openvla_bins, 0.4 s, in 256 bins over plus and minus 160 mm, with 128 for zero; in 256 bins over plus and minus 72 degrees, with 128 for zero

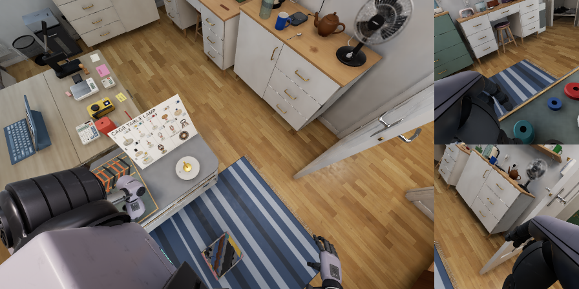R 428 473 723, 6 16 98, 39 -91 13, 96, tips 15 -12 123, 26 106 124, 5 106 125, -16 106 122, -40 102 103. L -444 370 872, -32 48 82, -43 -84 33, 26, tips 15 -18 125, 23 -75 125, 5 -44 74, -11 -40 67, -27 -37 60. Base. Head 44 67. Camera 1008, 0 -39 -92

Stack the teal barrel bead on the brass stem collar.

128 128 128 128 128 128 255 128 128 128 128 128 128 128 128 128 128 128 128 128 128 128 120 138 148 129 128 129 68 128 128 128 128 128 128 128 128 128 128 128 128 128 128 128 128 128 128 128 128
